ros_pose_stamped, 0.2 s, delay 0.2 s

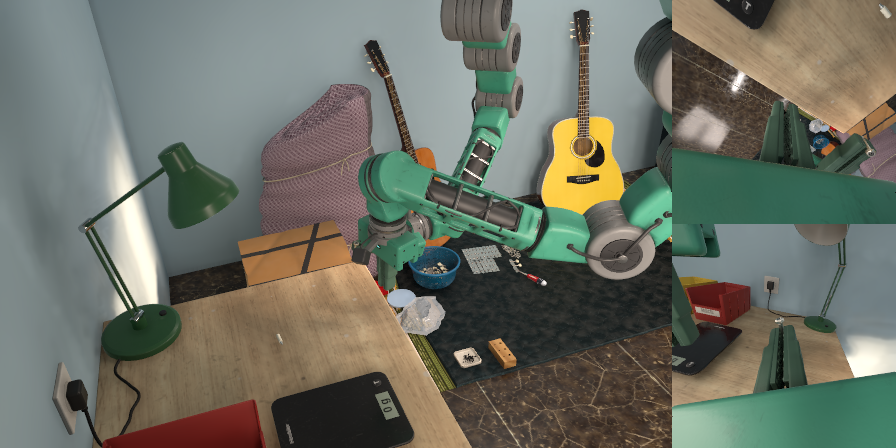R 357 -143 1054, 100 3 1, 2 -93 38, 3. L 342 -31 1029, 1 -10 -99, 20 -97 10, 4. Base. Camera 757 773 1721, -32 -79 -52, -90 43 -9
right_pose: {position: {x: 0.3568, y: -0.1434, z: 1.0544}, orientation: {x: 0.689, y: 0.145, z: 0.699, w: 0.125}}
right_gripper: {position: 0.0035}
left_pose: {position: {x: 0.3421, y: -0.0308, z: 1.0286}, orientation: {x: 0.994, y: 0.100, z: 0.001, w: 0.050}}
left_gripper: {position: 0.0044}
base: {forward: 0.0000, left: 0.0000, turn_left: 0.000}

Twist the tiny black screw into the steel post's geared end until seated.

right_pose: {position: {x: 0.3570, y: -0.1435, z: 1.0545}, orientation: {x: 0.689, y: 0.145, z: 0.699, w: 0.125}}
right_gripper: {position: 0.0004}
left_pose: {position: {x: 0.3472, y: -0.0991, z: 1.0990}, orientation: {x: 0.981, y: 0.100, z: -0.007, w: 0.164}}
left_gripper: {position: 0.0003}
base: {forward: 0.0000, left: 0.0002, turn_left: 0.000}
